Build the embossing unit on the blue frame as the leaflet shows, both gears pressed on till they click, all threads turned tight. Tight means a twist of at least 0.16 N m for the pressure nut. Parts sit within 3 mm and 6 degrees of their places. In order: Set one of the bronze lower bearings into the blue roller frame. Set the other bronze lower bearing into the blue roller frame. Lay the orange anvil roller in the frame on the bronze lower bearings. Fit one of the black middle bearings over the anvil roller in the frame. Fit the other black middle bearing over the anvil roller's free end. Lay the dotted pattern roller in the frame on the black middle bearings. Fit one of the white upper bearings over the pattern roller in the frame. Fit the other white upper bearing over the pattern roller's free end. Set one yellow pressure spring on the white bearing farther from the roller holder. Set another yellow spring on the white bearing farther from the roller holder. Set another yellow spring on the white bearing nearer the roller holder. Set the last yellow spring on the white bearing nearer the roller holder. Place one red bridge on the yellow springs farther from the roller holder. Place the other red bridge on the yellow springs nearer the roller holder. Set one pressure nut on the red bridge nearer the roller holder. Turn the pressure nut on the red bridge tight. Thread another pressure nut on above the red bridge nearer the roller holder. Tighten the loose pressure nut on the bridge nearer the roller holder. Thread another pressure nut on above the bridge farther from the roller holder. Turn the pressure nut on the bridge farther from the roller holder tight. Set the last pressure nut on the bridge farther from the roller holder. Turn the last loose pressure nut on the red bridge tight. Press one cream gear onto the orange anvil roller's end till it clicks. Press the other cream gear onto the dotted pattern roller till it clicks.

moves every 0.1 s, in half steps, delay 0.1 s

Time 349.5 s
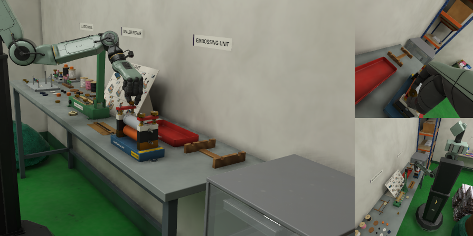C515 R456589634502600500567499426012t519533648i521576650m508554576r487551568e349543633

R497500501
Rt501499500
R498498499t501498500i500501500
R487498499t500494500i499506499m500500502r500499502
R471498500i499508499m500499507r500498506
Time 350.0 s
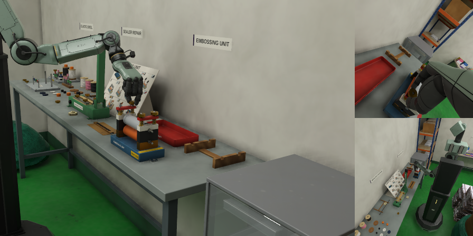C515 R456589634501600500566500425015t520532648i521578651m508554576r487551568e350543633

R460500506t500497500i499507499m500498509r500499506
R458500516i499503499m500499509r500499507
R467500529i499499499m500500507r500499506
R483500543499500502500i500495500r500499505
R509500548i501491500
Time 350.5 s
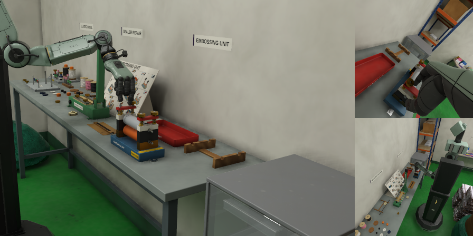C515 R447589637501600500565499424027t520527648i518594650m508552587r487549576e342545633

R536498547i501489500
R558498528i501495500r500500501
R557504495
R535502470i500501500
R512496453i499502500
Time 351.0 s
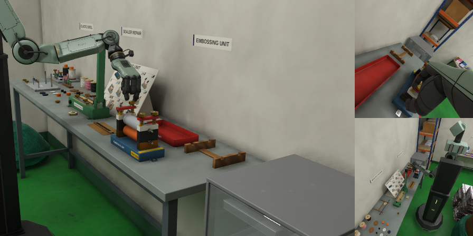C515 R454589644500600499565500424021t520527648i520582650m508552589r487549580e350542637

R487496455i499502500
R469498466
R459500488m500500501
R457502509i500497500
R465500528
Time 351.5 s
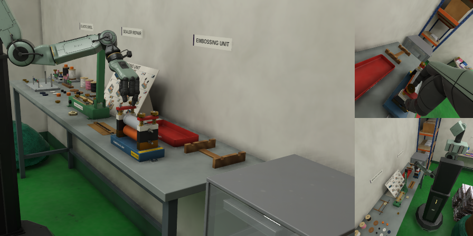C515 R451589635500600500566500424024t520527648i519588650m508553589r487549580e346544633

R482500545i501493500
R506500551i501491499
R535500549i501490499
R553500524
R551502494i500501500
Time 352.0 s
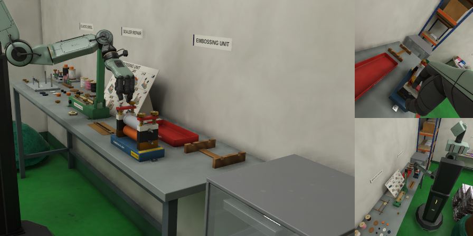C515 R448588644501600499565499424020t520527648i520581650m508553590r487549580e346544636

R531500470i500503500
R510496454i500504500
R488498458i499503500
R471500467i499502500
R459500488i499500500
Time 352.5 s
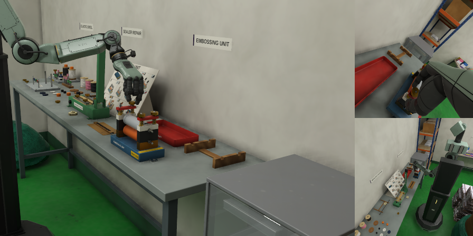C515 R455589637500600500566500424023t520527648i520586650m508553590r487549580e350542634

R453502507i499498500
R464500528i500496500
R480500546i500493500
R508500552i501491499
R535500549i501490499
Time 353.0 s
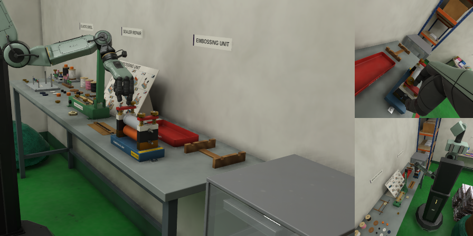C515 R446589638500600499565499424026t520527648i519591651m508553590r487549580e342545633

R552500525i500498499
R551502494i499502500
R532498462i499503500
R513496436i499504501
R501498448
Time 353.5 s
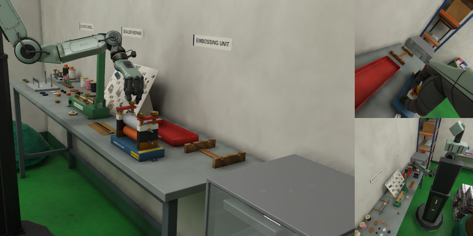C515 R456589641500600499565500424021t520527648i520582649m508553590r487549580e351542636

R501500478
hold
hold
hold
hold
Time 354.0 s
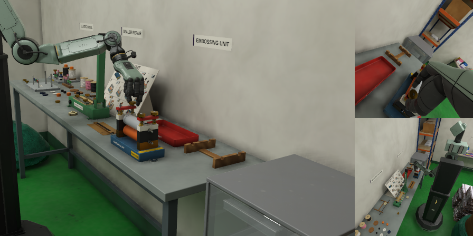C515 R457589634500600500565500424022t520527648i520585650m508553590r487549580e351542633

R496498498
hold
hold
R481498503
R461498504
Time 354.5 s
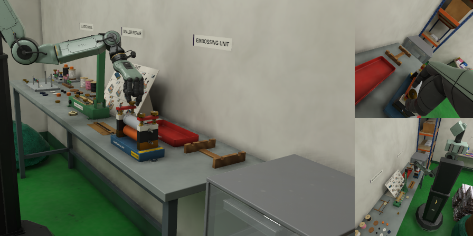C515 R457589634500600500565500424022t520527648i520585650m508553590r487549580e351542633

R454500510
R457500518
R472502533i501494499
R492502547i501492499
R518500548i501491498
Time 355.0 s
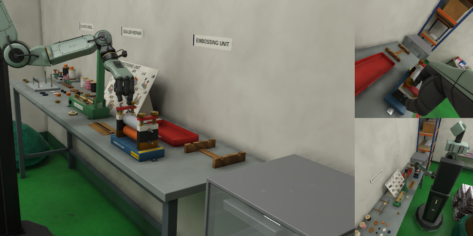C515 R446589637500600499565499424025t520527648i519591651m508553590r487549580e342545633

R543500537
R551502509
R542502484i500502501
R522498461i499503501
R503496455i499504501
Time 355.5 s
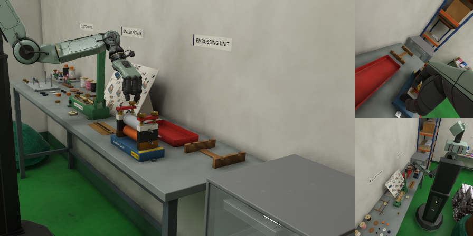C515 R455589643500600499565500424021t520527648i520581649m508553590r487549580e350542636

R480500462
R464502473i499501500
R457502494
R457500513i500496499
R469500534i500493499
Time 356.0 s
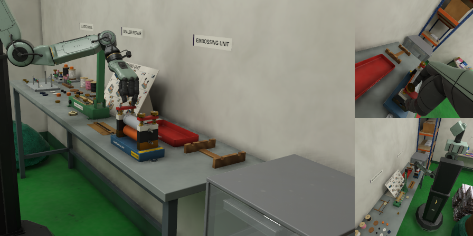C515 R450589635500600500566500424025t520527648i519590651m508553590r487549580e345545633

R491500549i501492499
R520500548i501490499
R544500539i501493499
R551502509
R540502483i499502501
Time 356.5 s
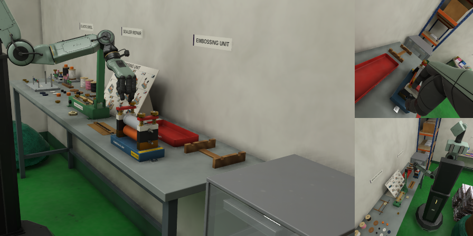C515 R450589644500600499565499424020t520527648i520580649m508553590r487549580e347543636

R521498463i499504501
R500496456
R479498460i499505500
R462500472i499502500
R454502495
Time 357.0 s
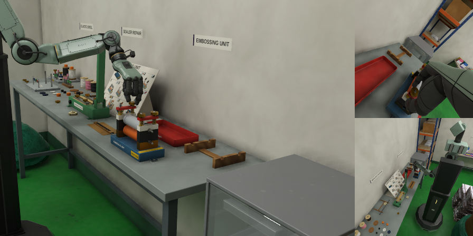C515 R455589636500600500566500425023t520527648i520587650m508553590r487549580e349543634

R457500518
R472500538i500495499
R493502550i501492499
R520500548i501490499
R546500540i501492499
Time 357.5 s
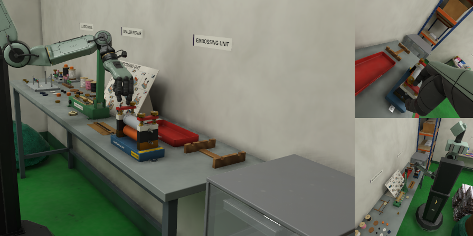C515 R445589639500600499564499423025t520527648i519589650m508553590r487549580e343545634

R555500509
R541502481i500502500
R517498462i499503501
R496496454i499503501
R475498463i499503500
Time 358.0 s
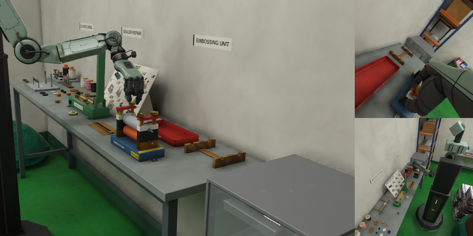C515 R456589640500600500565500424021t520527648i520582650m508553590r487549580e351542636

R462502477
R457502498
R458502516i500496500
R463500519i500494500
R475500511i501492499
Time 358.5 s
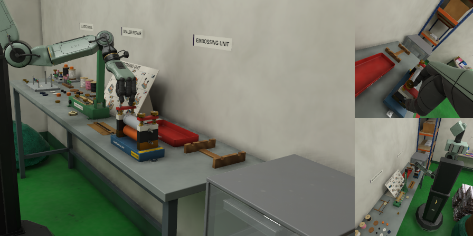C515 R448589636500600500565500424025t520527648i519591650m508553590r487549580e343545632

R505500489i501493499
R534502469i500499500
R554500478i500502500
R557498499
R534498507i500501500
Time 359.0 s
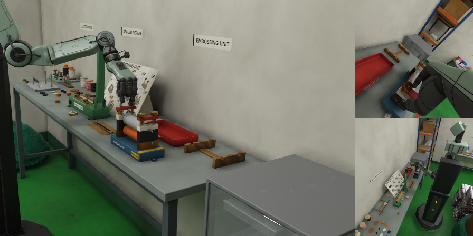C515 R452589633500600500565500424022t520527648i520584650m508553590r487549580e346544632

R509498504
hold
hold
R482500501
R467500505
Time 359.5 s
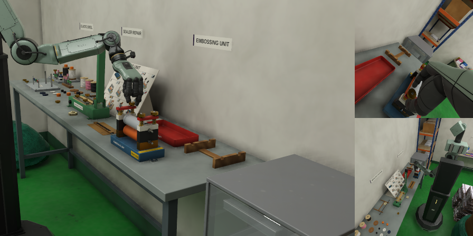C515 R456589634500600500565500424022t520527648i520585650m508553590r487549580e350542633

R459502512
R461500518
R470500528
R484500541i501493499
R508500545i501491499
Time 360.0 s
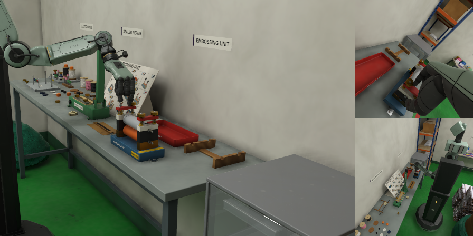C515 R447589637500600499565499424025t520527648i519591650m508553590r487549580e342545633

R529500544i501492499
R544502524
R544502500i500501501
R534498478i500503501
R520498465
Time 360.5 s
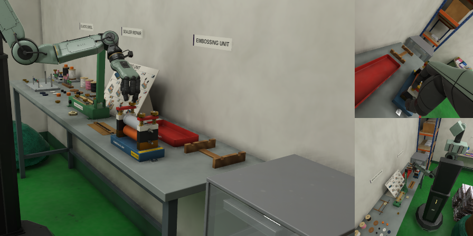C515 R453589644500600499565500424021t520527648i520582650m508553590r487549580e349542637

R503498460
R486500463i499502500
R469502471
R460500482
R465500486i499497499
